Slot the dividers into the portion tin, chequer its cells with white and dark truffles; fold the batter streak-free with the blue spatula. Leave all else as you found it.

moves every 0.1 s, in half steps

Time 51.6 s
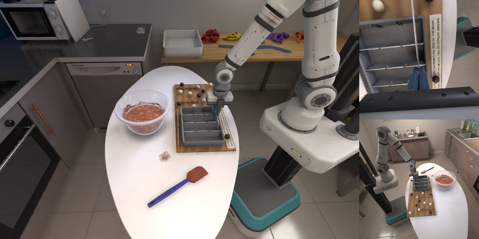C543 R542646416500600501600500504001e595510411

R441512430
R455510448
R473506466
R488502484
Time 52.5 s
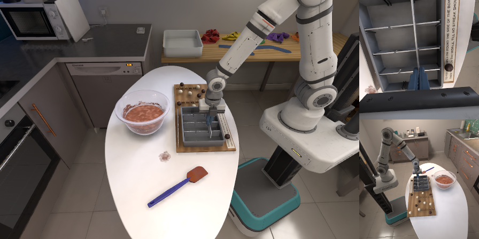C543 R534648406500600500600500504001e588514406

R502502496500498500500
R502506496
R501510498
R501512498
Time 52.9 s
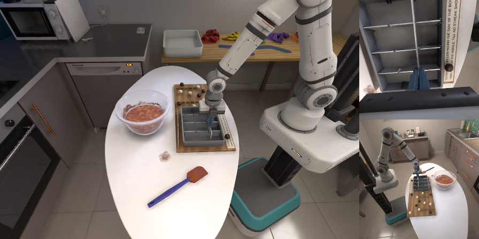C543 R534649405500600500600500505001e587514405

R501510498
R500510500
R500510500
R500510500
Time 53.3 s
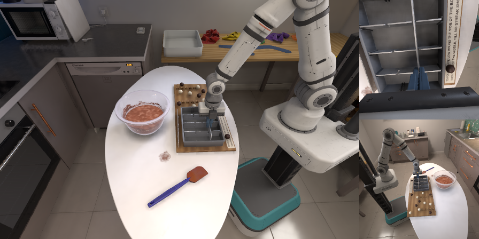C543 R534652405500600500600500505001e585515405

R500510500
R502510501
R502510501
R500510500
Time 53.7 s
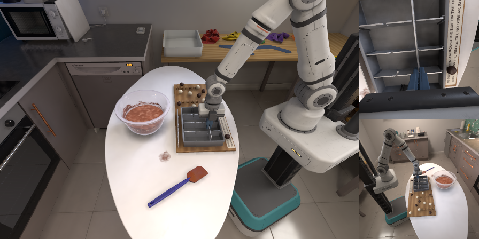C543 R534654405500600500600500505001e583516405

R500510500
R500510500
R500510500
R500510500
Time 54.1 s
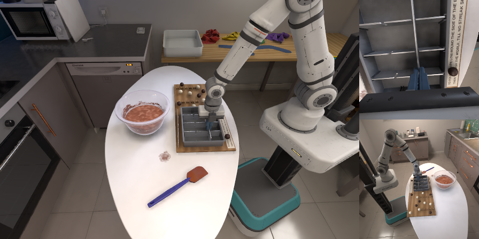C543 R534656405500600500600500505001e582518405

R500510500
R500510500
R502510501
R500510500
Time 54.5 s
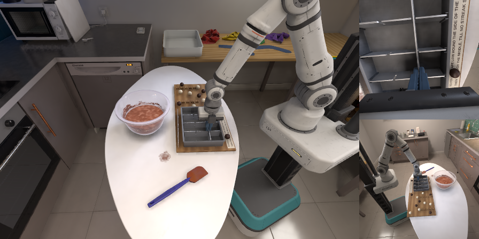C543 R534658405500600500600500505001e580519405

R500510500
R500510500
R500510500
R500500500
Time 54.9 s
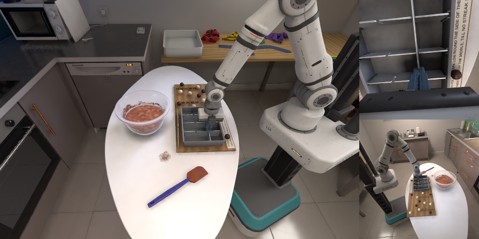C543 R534660405500600500600500505001e578520405

hold
hold
hold
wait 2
R500500500500500500515
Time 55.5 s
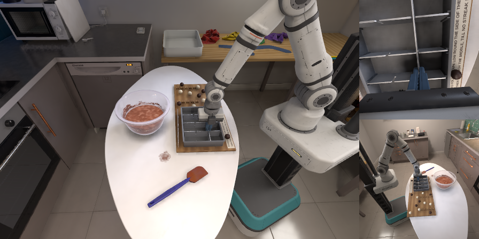C543 R534660405500600500600500505001e578520405

hold
hold
hold
hold
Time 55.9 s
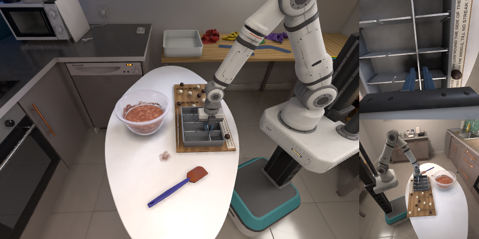C543 R534660405500600500600500505016e578520405

R502492501
R502478501
R497454501
R491430500
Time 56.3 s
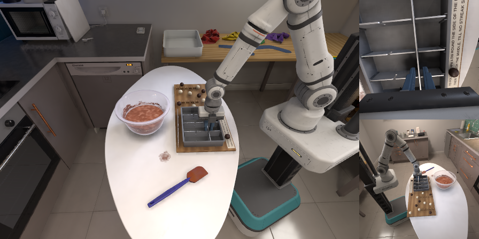C543 R534656405500600500600500505016e582517405

R469432497
R435454493
R408480490499502497500
R396496489
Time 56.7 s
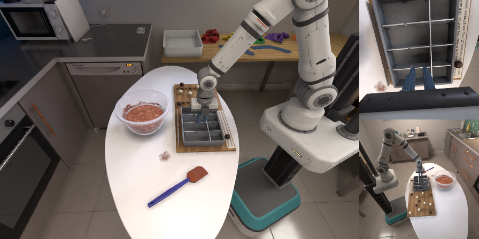C543 R523645404500600500600500504016e583517405

R400502489
R406504489500502500500
R423502492
R445502495499502502500
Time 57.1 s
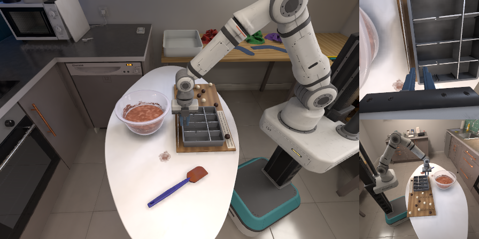C543 R504646402501600500600499503016e572525404

R472500499
hold
hold
hold
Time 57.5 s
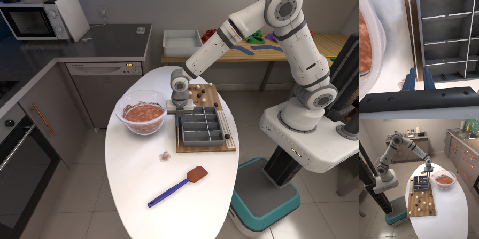C543 R500646402500600500600500503016e570527404

hold
hold
R498506486
R496512470
R493524447
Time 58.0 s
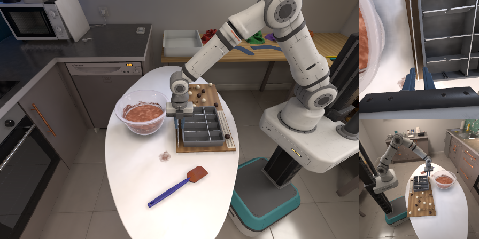C543 R499647398500600500600500503016e569527403

R490536434
R492550448
R496556474
R501546494500502500500
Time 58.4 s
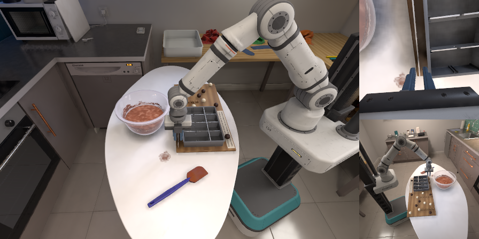C543 R498658389501600500600499503016e564533397

R501530498
R500514500
hold
hold
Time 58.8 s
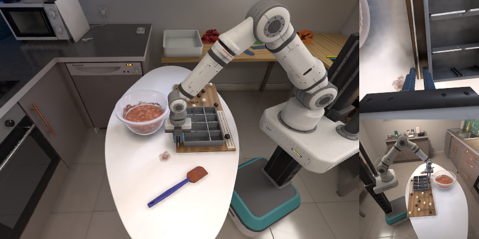C543 R498660389501600500600499502016e562535397

R502500501500500500484
hold
R500500500
hold
hold
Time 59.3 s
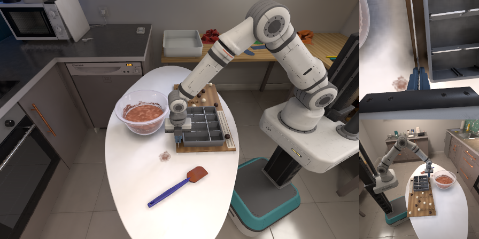C543 R498661389501600500600499502002e562535397

hold
R500496500
R500486500
R500470500
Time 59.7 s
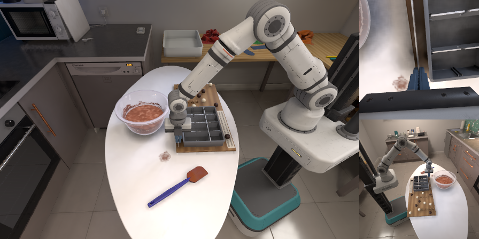C543 R498660389501600500600499502001e562535397

R502442501
R508422501
R535434505502498501500
R567464508
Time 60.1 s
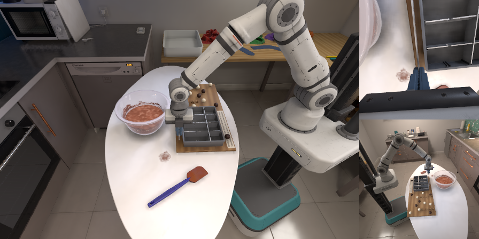C543 R501647389500600500600500502001e570527398

R586494508500496500500
R588508508
R569514507
R544510504500498500500
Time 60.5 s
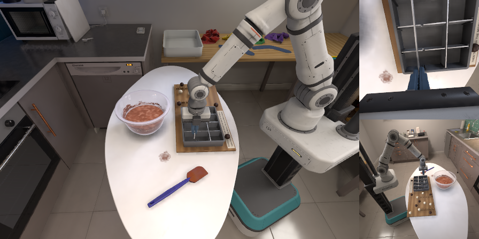C543 R517647391500600500600500504001e579520399

R521504503
hold
hold
hold
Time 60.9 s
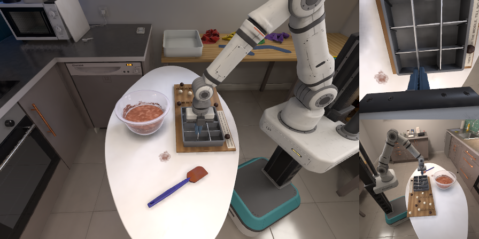C543 R520648391500600500600500505001e580519399

hold
R500500500
R499502497
R499502497503502499500
R499506497
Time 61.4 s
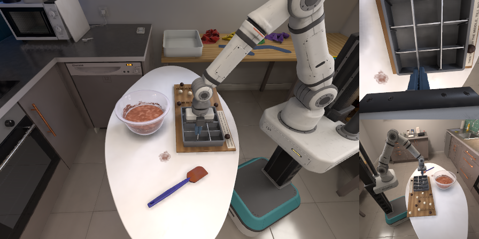C543 R520648391500600500600500505001e579519398

R500508500
R500510500
R502510501
R500512500
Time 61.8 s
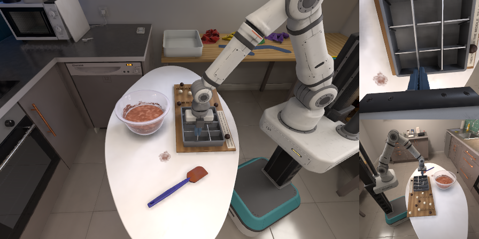C543 R520650391500600501600500504001e578520398

R500510500
R500510500
R500510500
R500512500
